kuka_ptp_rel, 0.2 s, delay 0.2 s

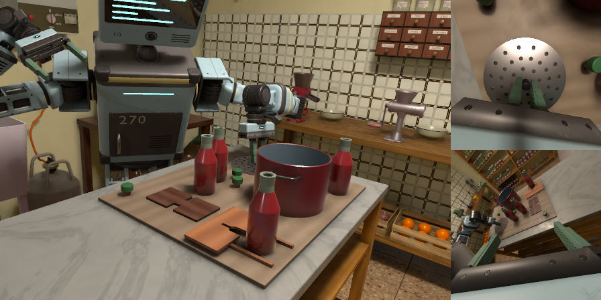R joints 80 64 19 143 -67 90 53, 324 -248 308, 60 63 -50, 51 -78 -38, 110. L joints 91 70 -53 134 -100 100 69, 407 318 37, 17 3 -99, 18 -98 0, 16. Torso joints 354. Base. Camera 1361 -171 393, -89 35 -30, 35 94 6

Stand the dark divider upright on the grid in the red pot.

R: PTP_REL {A1 2.42, A2 1.32, A3 -4.67, A4 -0.18, A5 -1.33, A6 -1.93, A7 -0.12}
R: GRIP(105.0)
L: PTP_REL {A1 1.27, A2 -0.50, A3 0.81, A4 -0.21, A5 1.44, A6 1.48, A7 0.21}
L: GRIP(0.0)
